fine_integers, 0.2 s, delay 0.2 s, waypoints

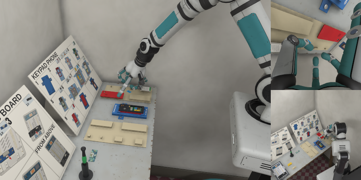R 638 -213 818, 41 -7 -91, 85 -34 41, 31, tips 0 -24 132, 113 -37 129, 14 19 132, -14 19 132, -111 -36 131. Camera 332 740 1439, 22 -81 -55, -95 -29 5
63806,-21254,81847,23136,15950,4297,3136,0,-2374,13248,11304,-3660,12883,1356,1934,13246,-1427,1890,13241,-11079,-3592,13114

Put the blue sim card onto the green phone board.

62579,-22659,81577,22407,15436,3705,3176,0,-2367,13234,11221,-3650,12919,1373,1960,13265,-1373,1887,13234,-11315,-3662,12873
